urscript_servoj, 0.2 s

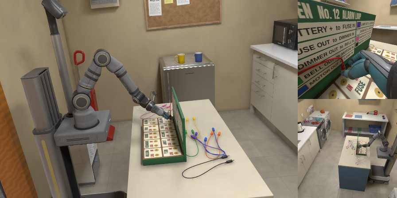R joints -12 27 -2 125 57 -36 32, 546 5 93, 66 24 -71, 34 -94 0, 1, tips 13 30 105, 13 50 106, 5 38 53. Torso joints 542. Base. Camera 450 -1336 756, -1 93 -37, 100 -3 -9
servoj([-0.2134, 0.4797, -0.0401, 2.1882, 0.9975, -0.6223, 0.5543])
rq_move(251)
set_thumb([0.013, 0.030, 0.105])
set_index([0.013, 0.050, 0.106])
set_middle([0.005, 0.038, 0.053])
set_torso([0.542])
set_base([0.000, 0.000, 0.0000])

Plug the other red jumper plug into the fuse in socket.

servoj([-0.2136, 0.4793, -0.0403, 2.1883, 0.9977, -0.6220, 0.5535])
rq_move(255)
set_thumb([0.014, 0.038, 0.102])
set_index([0.014, 0.042, 0.104])
